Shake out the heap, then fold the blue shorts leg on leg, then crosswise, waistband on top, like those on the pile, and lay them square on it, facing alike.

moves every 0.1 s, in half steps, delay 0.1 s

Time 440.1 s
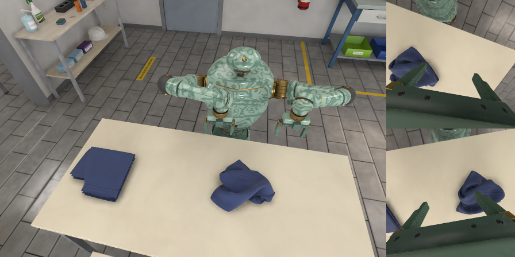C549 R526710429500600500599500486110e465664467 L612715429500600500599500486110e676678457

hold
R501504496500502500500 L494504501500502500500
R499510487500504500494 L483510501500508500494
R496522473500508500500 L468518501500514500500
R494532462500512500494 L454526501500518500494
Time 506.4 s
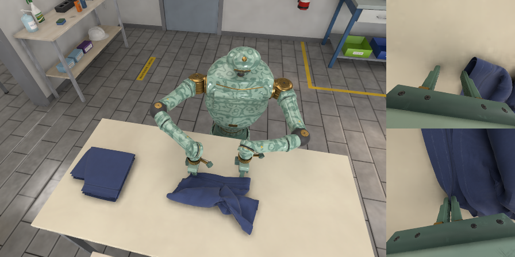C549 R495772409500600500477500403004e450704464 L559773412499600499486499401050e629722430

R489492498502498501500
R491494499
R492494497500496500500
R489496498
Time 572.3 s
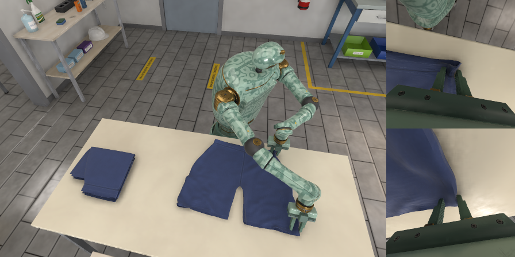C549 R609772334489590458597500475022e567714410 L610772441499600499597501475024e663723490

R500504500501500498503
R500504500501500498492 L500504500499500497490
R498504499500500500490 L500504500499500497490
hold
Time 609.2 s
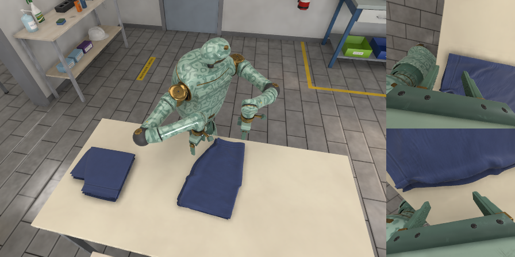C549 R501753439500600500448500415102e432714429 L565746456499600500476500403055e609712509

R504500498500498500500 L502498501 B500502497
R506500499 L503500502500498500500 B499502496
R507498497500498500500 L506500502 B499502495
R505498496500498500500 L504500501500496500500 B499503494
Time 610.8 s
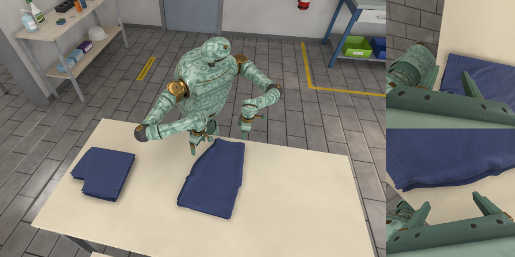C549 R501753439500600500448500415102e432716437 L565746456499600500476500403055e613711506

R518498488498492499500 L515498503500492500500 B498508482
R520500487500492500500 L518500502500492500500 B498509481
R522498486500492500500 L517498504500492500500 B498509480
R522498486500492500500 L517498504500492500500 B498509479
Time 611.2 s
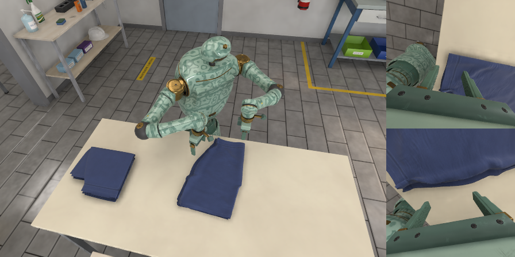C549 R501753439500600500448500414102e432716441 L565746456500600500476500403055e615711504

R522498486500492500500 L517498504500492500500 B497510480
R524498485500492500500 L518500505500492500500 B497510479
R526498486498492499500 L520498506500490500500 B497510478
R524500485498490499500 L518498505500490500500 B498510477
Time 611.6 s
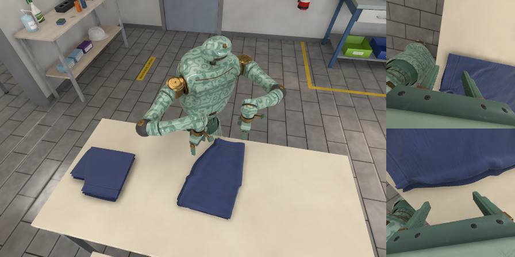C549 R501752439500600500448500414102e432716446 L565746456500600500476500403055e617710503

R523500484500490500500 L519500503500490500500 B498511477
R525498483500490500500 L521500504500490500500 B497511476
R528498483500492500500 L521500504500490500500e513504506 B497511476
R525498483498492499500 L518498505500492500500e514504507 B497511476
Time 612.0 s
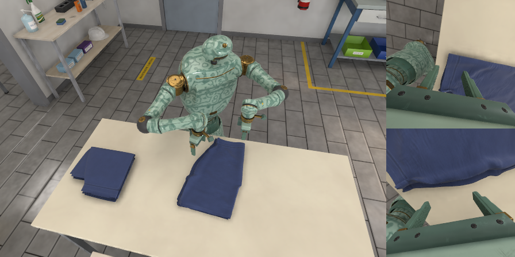C549 R501753439500600500448500414102e433716452 L565746456499600500476500403055e619710500

R527500482500490500500 L519500503500490500500e514500507 B497512475
R528498483500490500500 L521498504500490500500e515496510 B497512475
R527498484498490499500 L523498505500490500500e515498510 B497512475
R527500482497490501500 L521498504500490500500 B497512474
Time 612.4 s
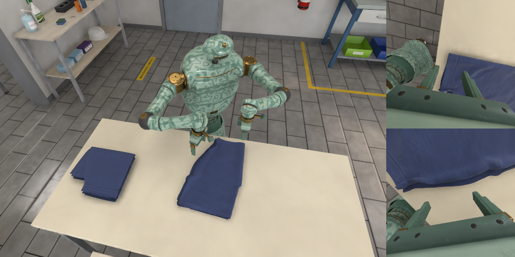C549 R502752439500600500448500415102e434715458 L565746456499600500476500403055e621710497

R527500482499490502500 L521500504500490500500 B497512474
R529498481500488500500 L523498505500490500500 B497512474
R528498483498490499500 L523498505500490500500 B497511474
R528498483498490499500 L520498506500490500500 B497512474
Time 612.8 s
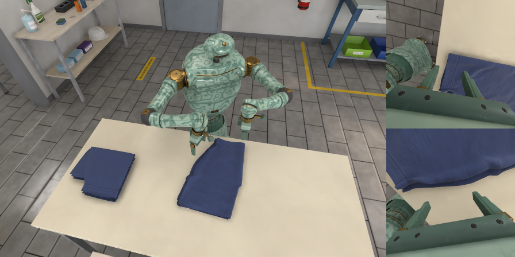C549 R501753439500600500448500415102e436714464 L565746456499600500476500403055e624709494

R528498483500490500500 L521500504501490498500 B497512475
R528498483500490500500 L524500504500490500500 B498512475
R528498483500490500500 L521498504500490500500 B498512474
R527500482498490499500 L520498506500490500500 B497512474
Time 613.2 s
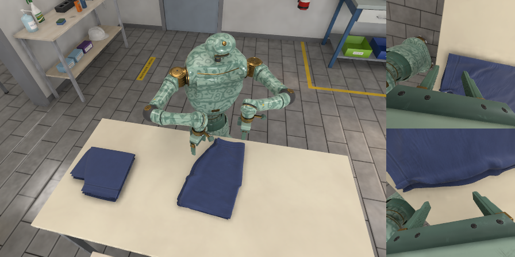C549 R501752439500600500448500415102e438713470 L565746456500600500476500403055e626709491

R528498483498490499500 L520498506500490500500 B497511475
R527498484500490500500 L521498504500490500500 B497511476
R527500482500490500500e532502485 L519500503500490500500 B497511475
R527500482500490500500 L521500504500490500500 B497511475
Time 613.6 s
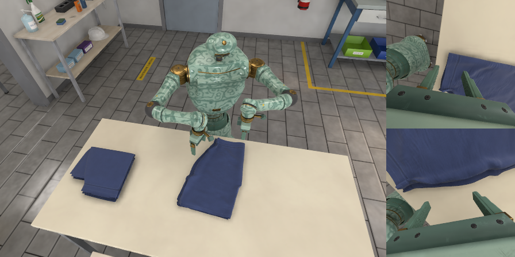C549 R501752439500600500448500415102e441712475 L565746456500600500476500403055e628708487

R525498483498490499500 L520498506500490500500 B497511476
R526498486498490499500 L521498504500490500500 B497511477
R526498486500490500500 L521498504500490500500 B497511477
R525498483500492500500 L519498503500492500500 B498511477
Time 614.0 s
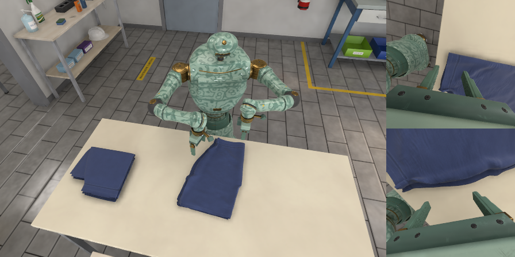C549 R501753439500600500448500414102e444712481 L565746456499600500476500403055e629707484

R524498485500492500500 L517498504500492500500 B498510478
R524500485500492500500 L517500504500492500500 B498510479
R522498486498492499500 L518500505500492500500 B497510479
R522498486497492501500 L518498505500492500500 B497509480
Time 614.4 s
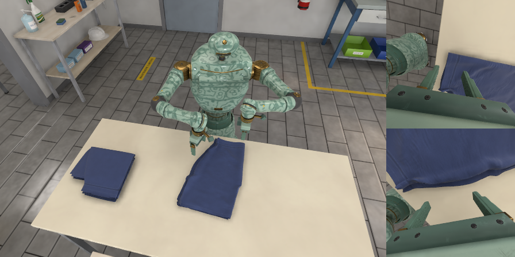C549 R501753439500600500448500415102e448711485 L565746456499600500476500403055e631707481

R520498487499492502500 L517498504500492500500e513504506 B498509481
R519498489500492500500 L514498504500492500500 B498509481
R520500487500492500500 L515500503500492500500 B498508482
R519498489500494500500 L515498503498492499500 B498508483
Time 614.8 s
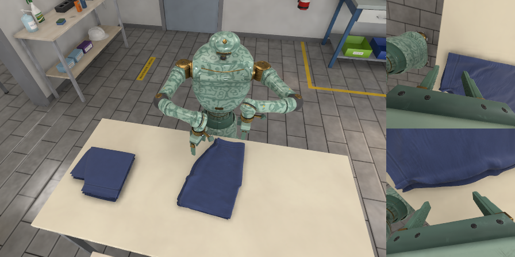C549 R501752439500600500448500414102e451710489 L565746456499600500476500403055e632707478

R517498489498494499500 L514498504498494499500 B498507484
R517500489498494499500 L514500504500494500500 B498507484
R517500489500494500500 L512500503500494500500 B498507485
R516498491500494500500 L511498502500494500500 B498507486
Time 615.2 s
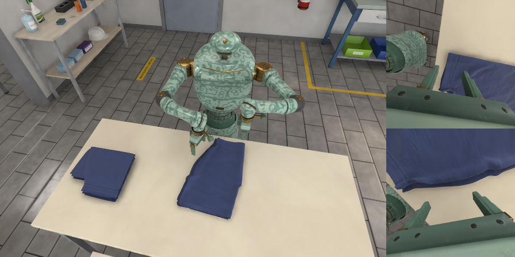C549 R501753439500600499448500414102e454709493 L565746456500600500476500403055e633707475

R514498493500494500500 L511498502 B499506487
R512498493500496500500 L509498504500496500500 B499505488
R510498492500496500500 L509500501500496500500 B499505489
R512498493 L509500501500496500500 B499505490
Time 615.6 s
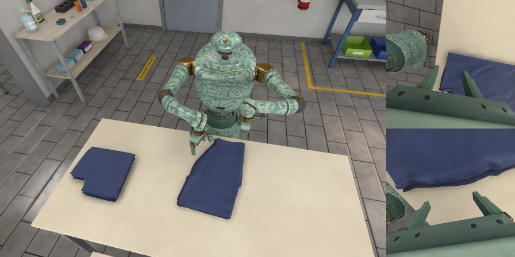C549 R501753439500600500448500415102e457708495 L564746456500600500476500403055e633706473

R512498493497496501500 L509498504500496500500 B499504491
R509500494 L508498503500496500500 B499503492
R507500497500496500500 L505498503 B499503493
R507498497 L504498501500498500500 B499503494
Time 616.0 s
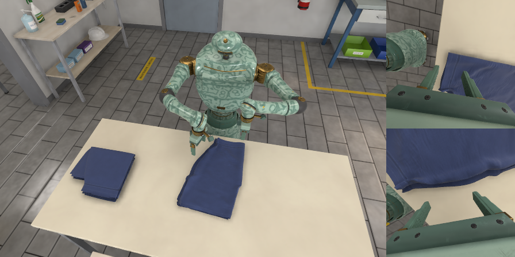C549 R501753439500600499448499415102e458708497 L565746456500600500476500403055e634706471

R507498497 L504500501 B499502495
L503500502500498500500 B499502497
R502500501 B500501498
R503498499500498500500 L502498501 B500501498
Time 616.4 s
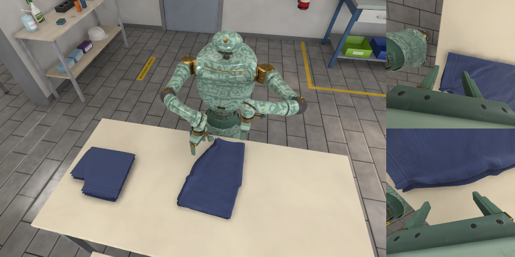C549 R501753439500600500448500415102e460708498 L564746456500600500476500403055e634706471

hold
hold
R502498504500500500492
R513498509498496496500
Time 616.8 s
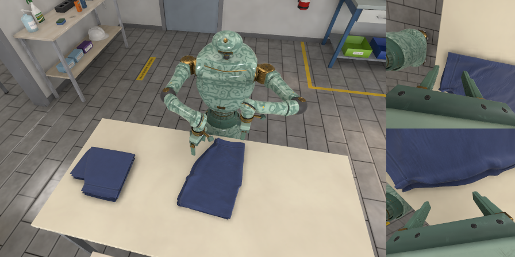C549 R501752439500600500448500414102e460708498 L564746456500600500476500403055e634706470

R528498516497490493479
R546498528496484488500
R561498535494480484478
R567498540492478483500
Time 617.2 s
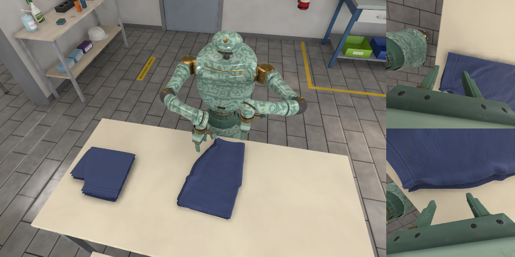C549 R507752442505600498454501411073e459709498 L564746456500600500476500403055e634706470

R569498541493478481484
R569500541495480482500
R567502540494484484491
R566510541494490484500
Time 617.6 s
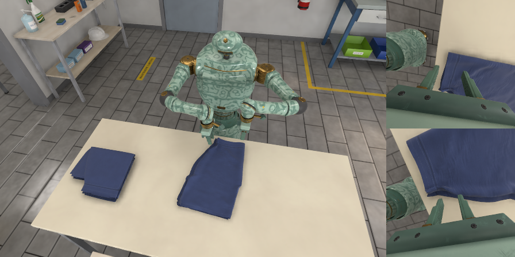C549 R521752451518598495469501405035e458715499 L564746456500600500476500403055e634706470

R563518539496494485496e514550504
R549518530498496489500
R533514522498498492500
R518506512498498496500
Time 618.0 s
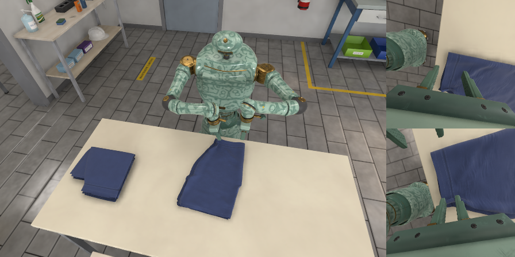C549 R534755458528596493474500403022e461724500 L564746456500600500476500403055e634706470

hold
hold
hold
hold
R501508503
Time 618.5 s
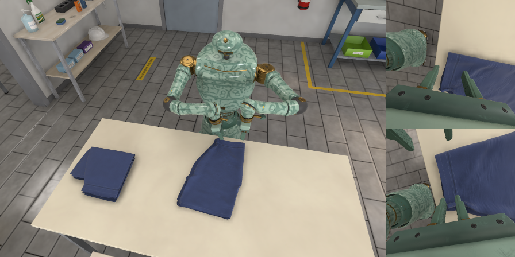C549 R536756460530595492475500403022e461726500 L564746456500600500476500403055e634706470

R502518504
R505526503
R505532503
R504536505
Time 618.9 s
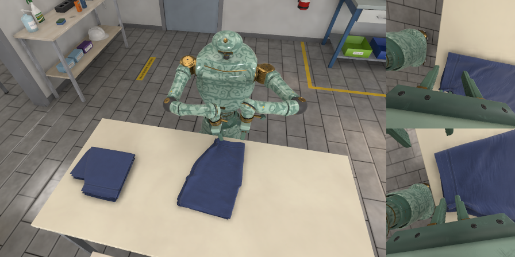C549 R536760460530595492475500403022e461728501 L564746456500600500476500403055e634706470

R503536507
R500526507501500498500
R494518508
R480510508
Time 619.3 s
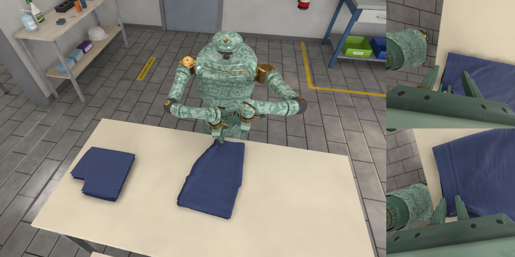C549 R537767461530595493475500403022e461732502 L564746456500600500476500403055e634706470

R465508510
R459506511
R459504511
R461502512e470508521
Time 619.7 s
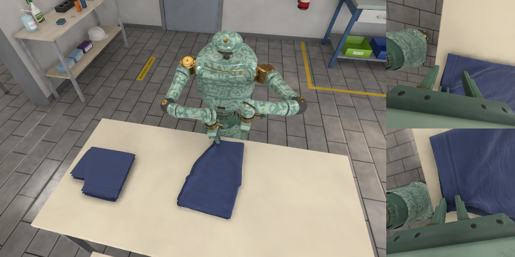C549 R531769463530595493475500403022e455734505 L564746456499600500476500403055e634706470

R462502513
R466500511
R473494508
R479490506
